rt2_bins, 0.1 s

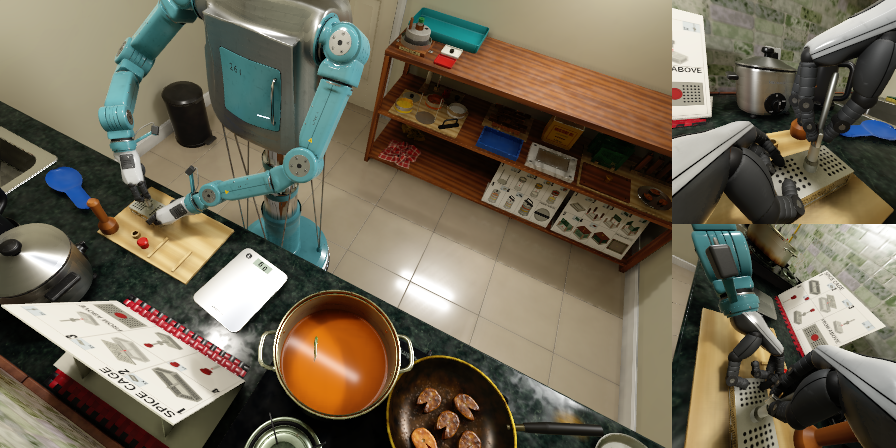R 433 -176 964, 2 1 -100, 71 71 2, 2, tips 15 37 124, 24 54 126, 6 55 125. L 432 -142 897, -9 -74 -67, -99 13 -1, 11, tips 17 -28 106, 17 -65 108, 6 -44 74. Base. Camera 828 612 1841, -55 -23 -80, -49 87 9

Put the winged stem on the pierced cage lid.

0 128 128 128 129 129 98 255 128 128 128 128 128 128 128 128 128 128 128 128 128 128 128 220 128 128 128 128 128 128 128 128 128 128 128 128
